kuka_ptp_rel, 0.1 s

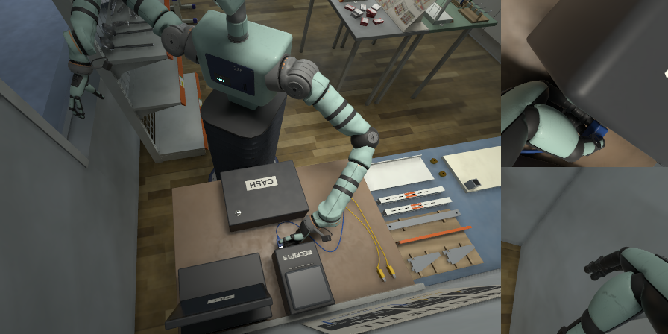R joints 32 128 -30 127 106 -42 49, 413 -391 283, 0 0 -100, 100 0 0, 81, tips 13 -10 103, 18 89 104, 3 90 105. L joints 6 68 -21 88 131 -37 108, 487 396 42, 69 -73 0, -11 -10 99, 7, tips 14 -28 104, 17 -48 105, 4 -46 105. Torso joints 241. Base. Camera 714 367 926, -45 -20 -87, -44 90 2

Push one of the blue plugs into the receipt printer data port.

L: PTP_REL {A1 0.16, A2 -0.56, A3 0.42, A4 -0.66, A5 0.31, A6 -0.48, A7 -0.71}
L: GRIP(0.0)
